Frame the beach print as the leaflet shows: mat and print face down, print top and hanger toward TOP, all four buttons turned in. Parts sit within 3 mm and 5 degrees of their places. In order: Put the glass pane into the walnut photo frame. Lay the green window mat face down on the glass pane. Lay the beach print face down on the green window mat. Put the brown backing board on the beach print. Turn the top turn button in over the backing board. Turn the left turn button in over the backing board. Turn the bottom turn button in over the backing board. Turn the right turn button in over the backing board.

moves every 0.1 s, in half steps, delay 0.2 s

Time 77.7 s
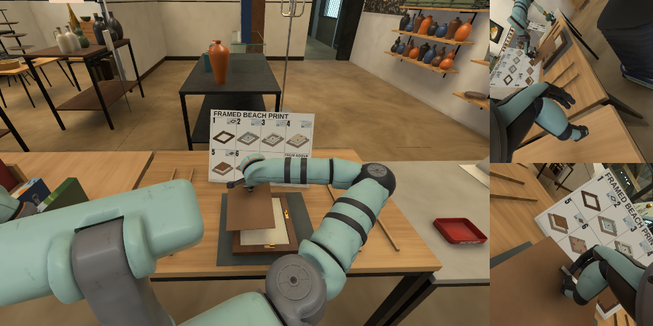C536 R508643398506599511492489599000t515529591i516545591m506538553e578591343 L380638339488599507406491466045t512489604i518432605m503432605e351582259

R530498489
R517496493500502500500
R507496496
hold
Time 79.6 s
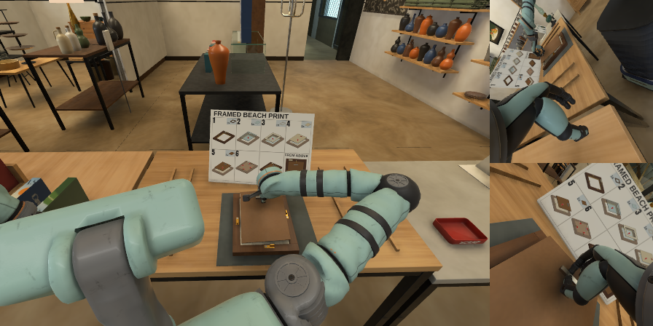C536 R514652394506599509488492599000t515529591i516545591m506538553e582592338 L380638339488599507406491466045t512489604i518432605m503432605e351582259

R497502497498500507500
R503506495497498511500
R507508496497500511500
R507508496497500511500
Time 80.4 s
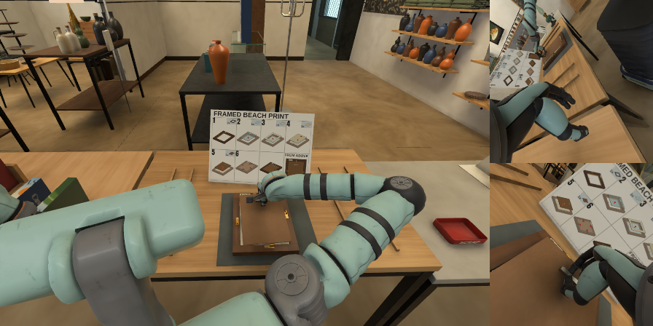C536 R514655393496600505489494599000t515529591i516546591m506538552e584592336 L380638339488599507406491466045t512489604i518432605m503432605e351582259

R499506498493500498500
R499508498491500498500
R499508498492500500500
R500508500492500500500t501515491i503486490
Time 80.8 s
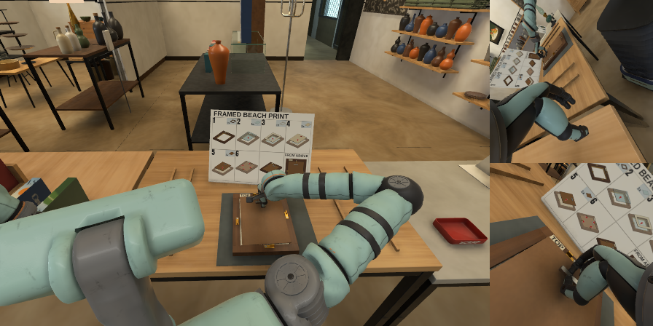C536 R514657393497600500489499599000t515529591i516546591m506538552e583592337 L380638339488599507406491466045t512489604i518432605m503432605e351582259

R500504500t500505497i501495497
Rt500499500i500501500
hold
Rt500498500i500503500
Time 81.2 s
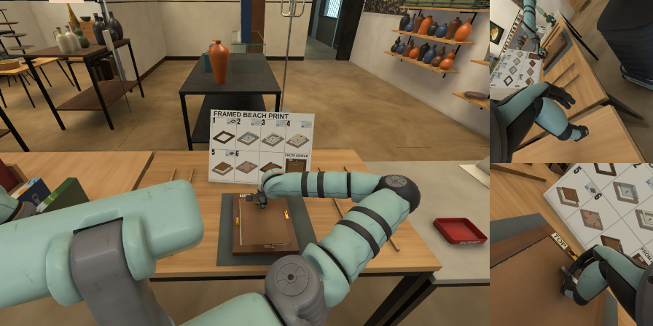C536 R514659393497600497489503599000t515529590i516546591m506538552e583593338 L380638338488599507406491466045t512489604i518432605m503432605e351582259

Rt500497501i499504501
Rt500494501i499508501m500500502
Rt499492502i498510501m500499505
Rt499493501i498511501m500498506
Ri498509502m500499506
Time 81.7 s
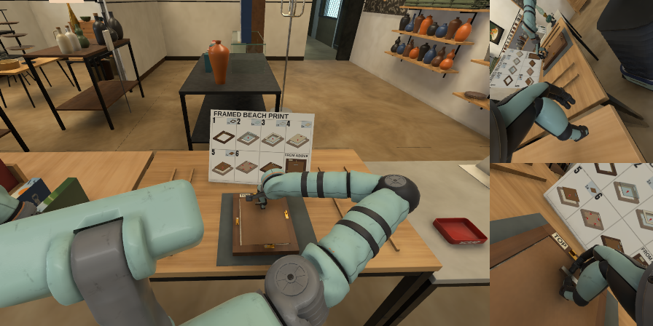C536 R514659393497600497489503599006t515525590i515550590m506538553e583593338 L380638339488599507406491466045t512489604i518432605m503432605e351582259

Rm500500505
Rt500499500i500501501m500501504
Rt501507498i501494498m500501501
Rt501515495i502487495m500500498
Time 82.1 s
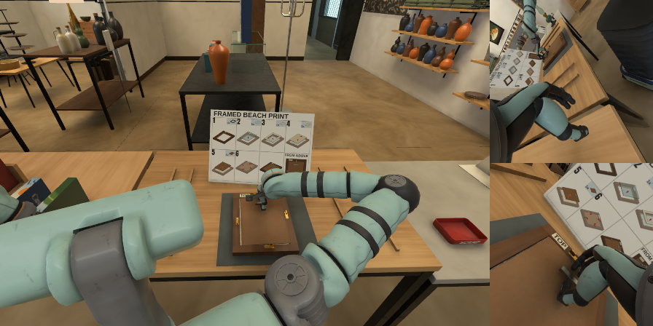C536 R514659393497600497489503599014t514520590i514557591m506536561e583593338 L380638338488599507406491466045t512489604i518432605m503432605e351582259

R501498498t502520491i503483491
R501490498t502514494i502488495m500500497
R501480498t499493502i498508505m500500503
R499462498t499492503i497510505
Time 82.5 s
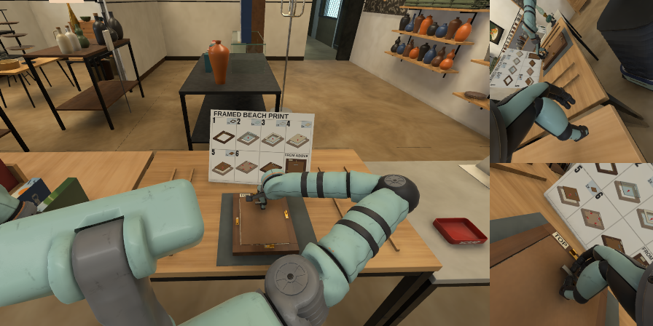C536 R514659393497600496489503599000t516529588i518548587m506536560e583593338 L380638339488599507406491466045t512489604i518432605m503432605e351582259

R499446498t499490503i497511505m500500503
R501438498t500496501i499504501
R501442498t500500499i500499499
R499462498t500502500
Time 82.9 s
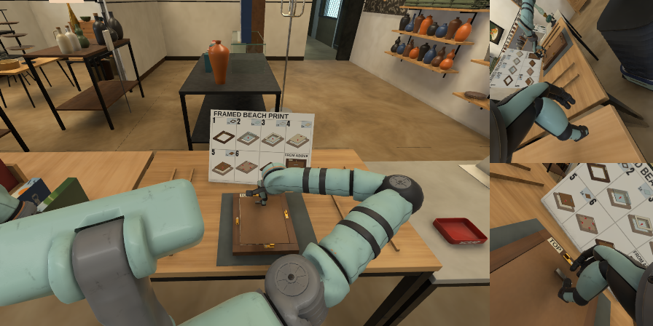C536 R514650393497600497489503599013t514522591i514558593m506536562e584591335 L380638339488599507406491466045t512489604i518432605m503432605e351582259

Rt500501500
Rt500501500
hold
R501502498
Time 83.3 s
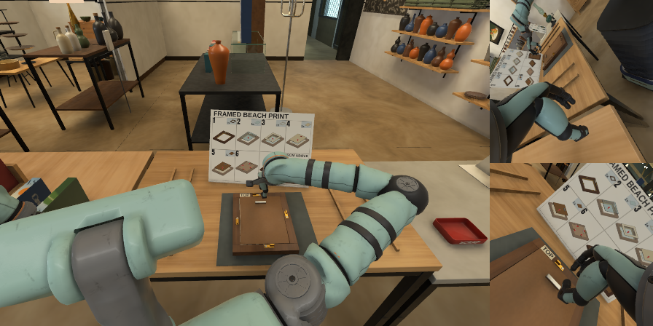C536 R514644393497600497489503599011t514523591i514556592m506536562e584591335 L380638339488599507406491466045t512489604i518432605m503432605e351582259

R501520498
R501542498
R501548498
R501546498
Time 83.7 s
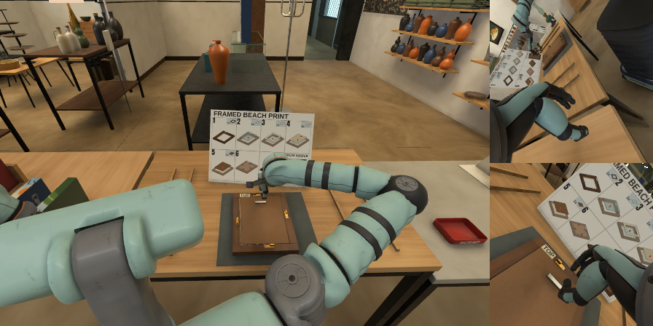C536 R514648393497600497489503599010t514524590i514556592m506536562e584591336 L380638339488599507406491466045t512489604i518432605m503432605e351582259

R501534496
R501522496
R501510496500500500500
R500500494
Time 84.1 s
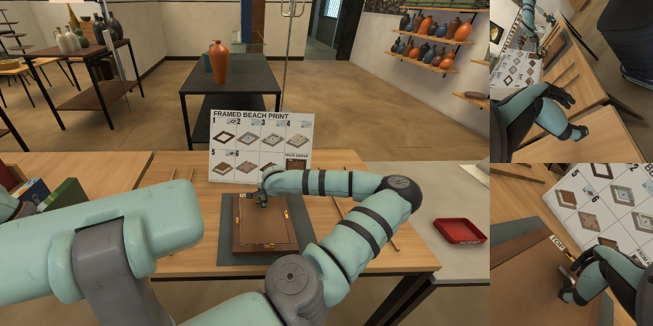C536 R514657393497600496489503599010t514524590i514556592m506536562e583593337 L380638339488599507406491466045t512489604i518432605m503432605e351582259

R500498494
R500500494
R500500494
R502498493i500499501
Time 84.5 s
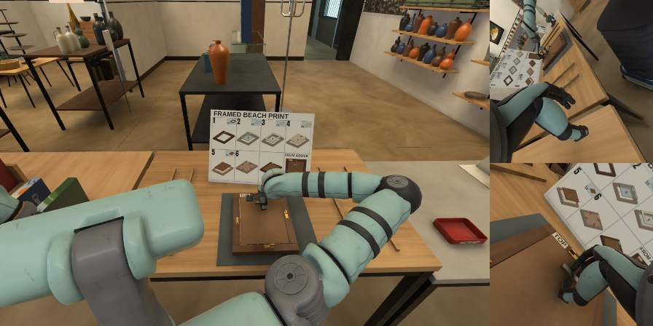C536 R514658392497600497489503599010t514524590i514556591m506536562e583593337 L380638339488599507406491466045t512489604i518432605m503432605e351582259

hold
R501498496
R499494498
R500484500
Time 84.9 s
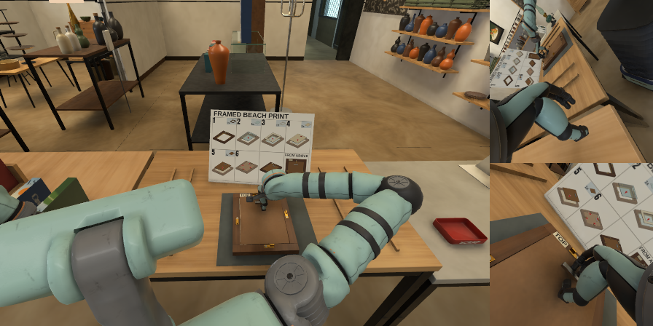C536 R515658392497600497489503599009t514524590i515555591m506536562e583592337 L380638339488599507406491466045t512489604i518432605m503432605e351582259

R500466500
R500448500
R499438502
R501440502
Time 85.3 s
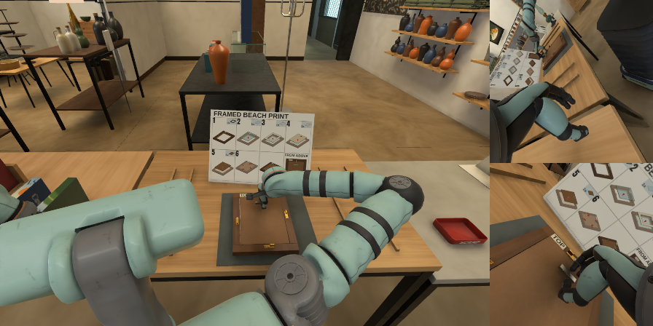C536 R515653392497600496489503599009t514524590i515555592m506536562e584591335 L380638339488599507406491466045t512489604i518432605m503432605e351582259

R500462500
R500484500
hold
hold
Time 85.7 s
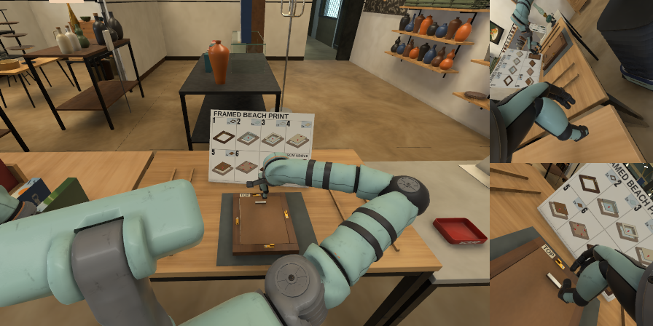C536 R514644392497600496489503599009t514524590i515555592m506536562e584591334 L380638339488599507406491466045t512489604i518432605m503432605e351582259

R501522496
R501546496
R499552496
R499546498
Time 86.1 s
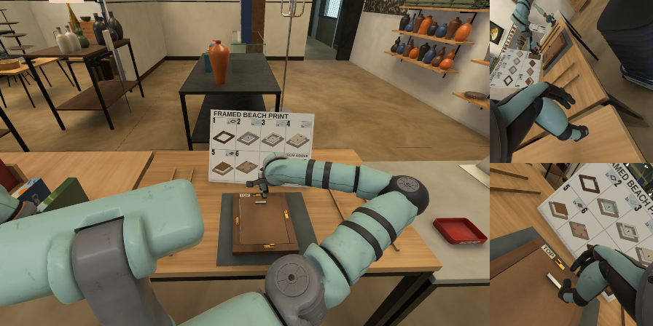C536 R514647392497600496489503599009t514524590i515555592m506536562e584591335 L380638339488599507406491466045t512489604i518432605m503432605e351582259

R501536498
R501524496
R500510494
R500502492
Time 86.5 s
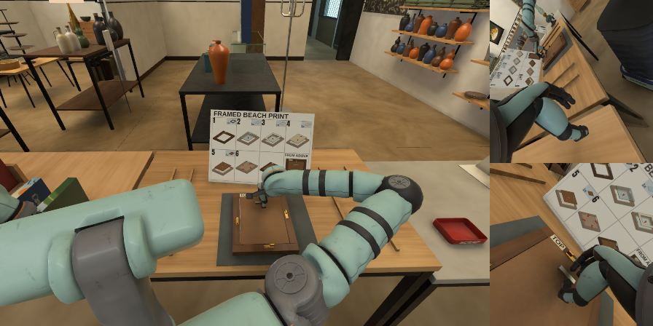C536 R514657392497600496489503599009t514524590i515555592m506536562e583593337 L380638339488599507406491466045t512489604i518432605m503432605e351582259

R502498491i500501500
R502498493
R500498494
hold
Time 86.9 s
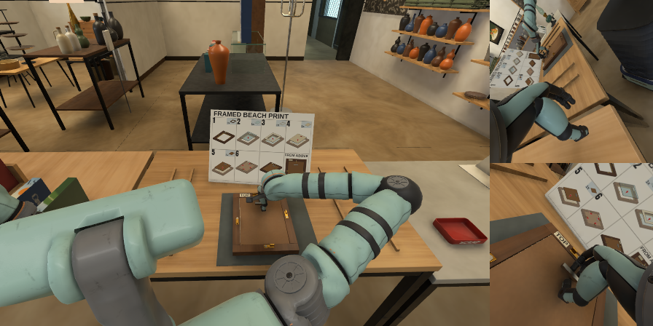C536 R514658391497600496489503599010t514524590i514555592m506536562e583593337 L380638339488599507406491466045t512489604i518432605m503432605e351582259

R501498496i500499499
R501496496
R499490498
R500480500i500498499
R501464502
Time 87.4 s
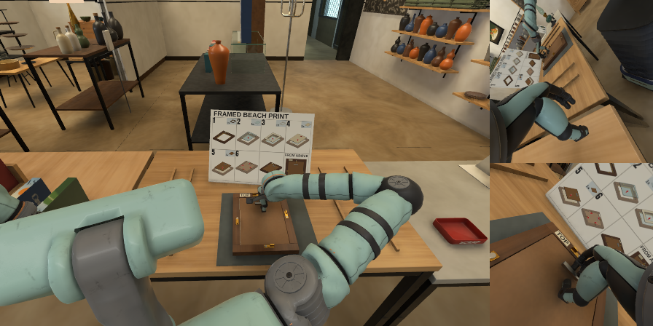C536 R514658391497600496489503599010t514524590i514557592m506536562e583592337 L380638339488599507406491466045t512489604i518432605m503432605e351582259

R501450502i500499500
R501440502
R499438504i500500501
R499460502
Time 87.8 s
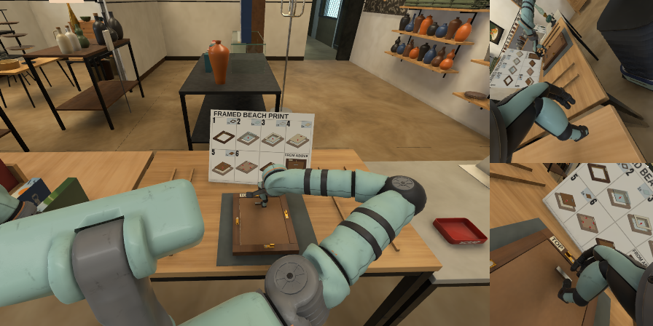C536 R514650391497600496489503599010t514524590i515555591m506536562e584591335 L380638339488599507406491466045t512489604i518432605m503432605e351582259

hold
R501496498
hold
Ri500501500
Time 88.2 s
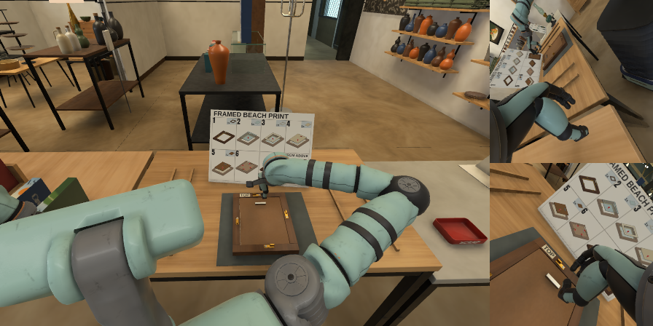C536 R514644392497600496489503599010t514524590i515555592m506536562e584590334 L380638339488599507406491466045t512489604i518432605m503432605e351582259

Rt511505502i499507503m499500505
Rt530519500i500531507m498509526
Rt539534490i502551499m497545542
Rt530545478i507552487m498582524
Rt507547470i507531486m500582496
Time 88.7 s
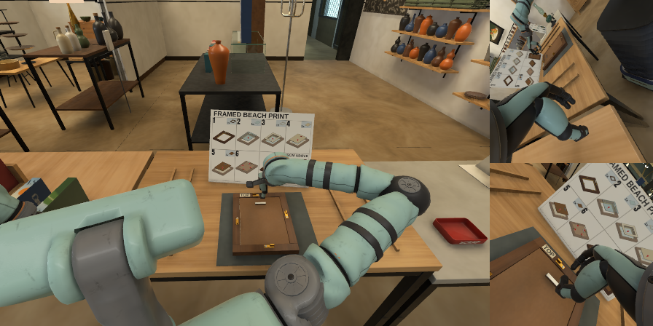C536 R514644392497600496489503599011t534533593i513574599m504539580e584590334 L380638339488599507406491466045t512489604i518432605m503432605e351582259

Rt493534477i506513491
Rt490519487i503505496m501511493
Rt494504499i499494506m500494504
Rt497488508i493469520m499462516
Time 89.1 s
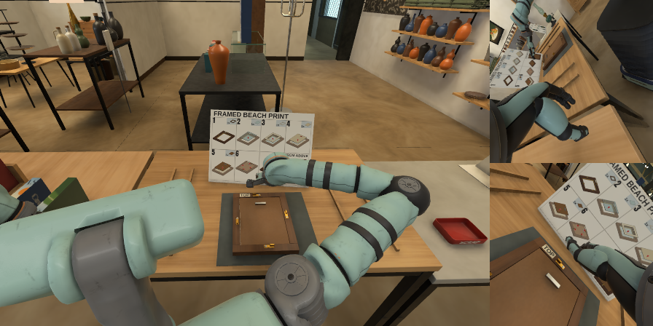C536 R514644392497600496489503599025t553583563i521616585m503626589e584590334 L380638339488599507406491466045t512489604i518432605m503432605e351582259

Rt491475512i492441522m500427500
Rt481465507i496434512m502424469
Rt474463498i499455502m503452461
Ri501478497
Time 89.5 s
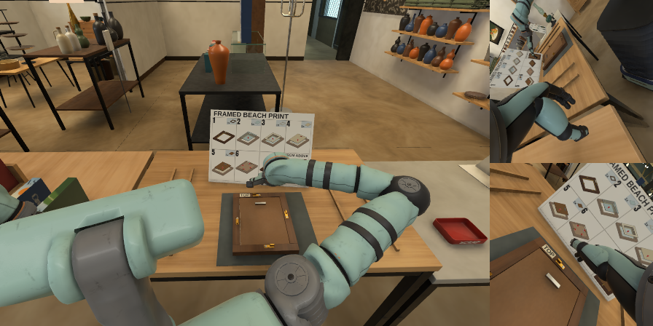C536 R514644392497600496489503599000t543570573i514576607m503567602e584590334 L380638339488599507406491466045t512489604i518432605m503432605e351582259

Rt487486497i500494498
Rt495495498m500499495
R498498499t497497498i500496499m500500496 Lt500503500i500498500m500497500
R493498504504500501500i500499500 Lt500508500i500492500m500492500
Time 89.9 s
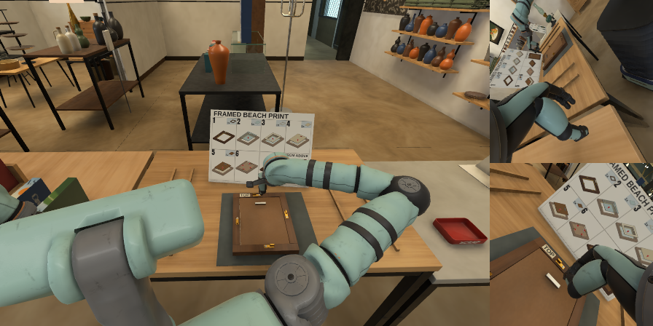C536 R514644392497600496489503599000t520540569i514543605m505537566e584590334 L380638339488599507406491466045t512489604i518432605m503432605e351582259

R487500512513498502500i500498500 Lt500514500i500487500m500487500
R470502526526492509500i500498499 L501496498502500499500t500516500i500486500m500484500
R451502538534488515500 Lt500514499i500487498m500486500
R436500544535482519500 L499496498501500498500
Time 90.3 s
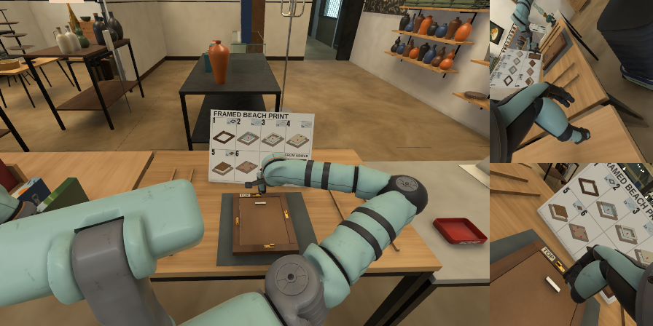C536 R512644395496600503487496599000t518538568i514541605m505537563e583591336 L380638339488599507406491466065t512499604i518421606m503422605e351582259

R429498549534476521500i500499500 Li500496499
R424498552532470524500i500498500 L502496499
R424500554528466525500i500499500e467524543 L502496499501500498500
R432504552523462522500i500501500 L501496498
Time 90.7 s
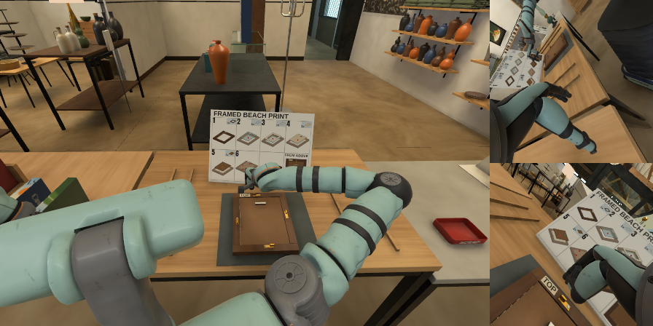C536 R497645406480594526475470592000t518537568i514540604m505537563e578595344 L380638339489599508406493466080t512510603i518411604m503411605e351582258

R441506547520460519500 L501494498501502498500
R458510540517460516500
R474510531514460512500
R490508522511460509500i500501501 L501496498502500499500
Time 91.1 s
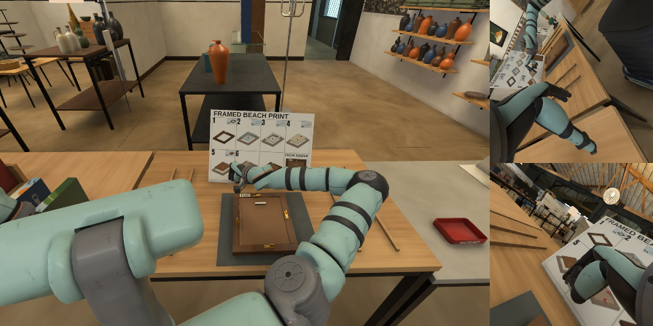C536 R482646418458585531457451576000t518537567i515539604m505537563e573601352 L380637339491599509406495467080t512510603i518411604m503411605e350582258

R501508516510460505500
R513504509510462505500 L501496498501500498500
R523502499507464504500
R535498491507464504500 L501496498
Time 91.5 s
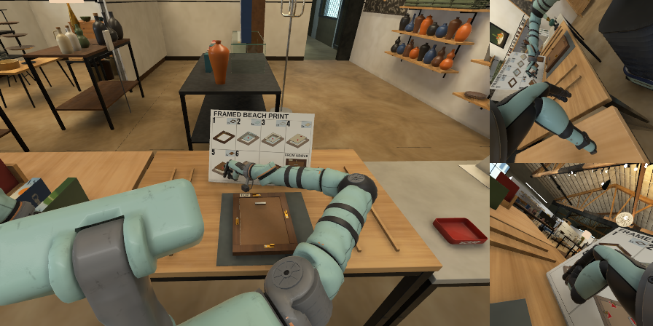C536 R480649422445581523439443555000t518537567i515539604m505537563e571606354 L380637339492599510406495467080t512510603i518411604m503411605e350583258

R541494483507462502500 L501494498
R551492476504462501500 L501494498501502498500
R560490469500462500500
R568490463496464495500
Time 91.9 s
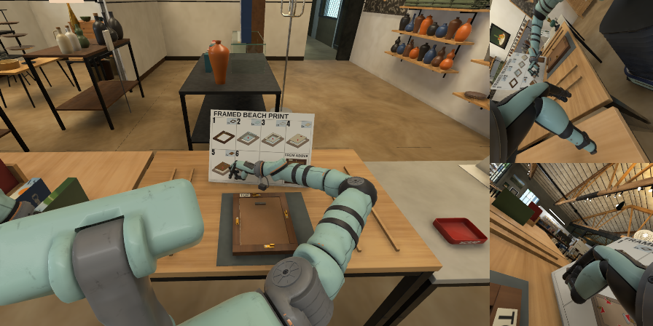C536 R488649420439579511428439533000t518537567i515540604m505537563e573607352 L380637339493599510406496467080t512510603i518411604m503411605e350583258

R573490459495466491500 L499496498501500498500
R566494463495474489500
R554500471492482488500
R534500481493488490500
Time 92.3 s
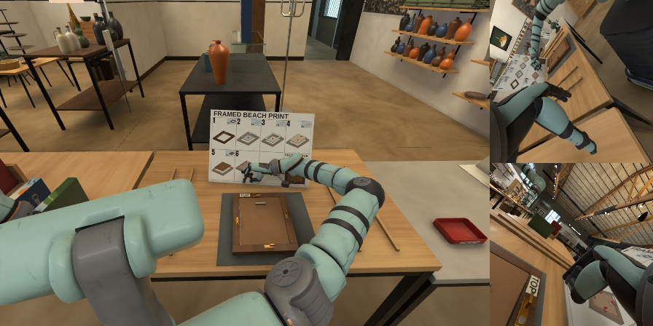C536 R503648412442581494419443515000t518537567i515540604m505537563e576604349 L380636339495599511405499468080t512510603i518411604m503411605e350583257

R517498488498494492500
R506498494499498496500
hold
hold
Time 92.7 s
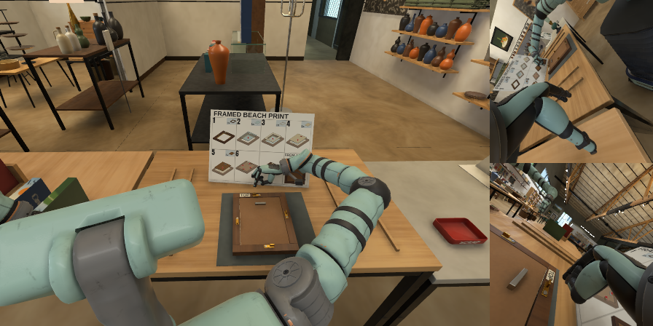C536 R510648408448584488415449511000t518537567i515540604m505537563e577603348 L380637339495599511405499468080t512510603i518411604m503411605e350583257

L501496498
hold
hold
R497496497
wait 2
